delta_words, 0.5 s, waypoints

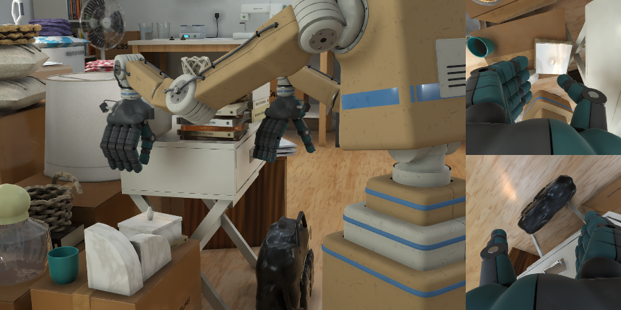R 173 412 1869, 2 100 -4, -86 0 -52, 156, tips 0 -96 181, 43 93 184, 14 93 184, -14 93 184, -43 93 184. L -291 384 1641, 0 100 0, 48 0 88, 58, tips 0 44 180, 43 -40 183, 14 -40 183, -14 -40 183, -43 -40 183. Camera 982, 0 22 97, 100 2 0

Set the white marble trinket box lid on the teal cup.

R right 7 down 118 near 12 tipnear 4 tipright 2 L right 1 down 72 tipnear 1t500500500i500501500m500501500r500501500l500501500
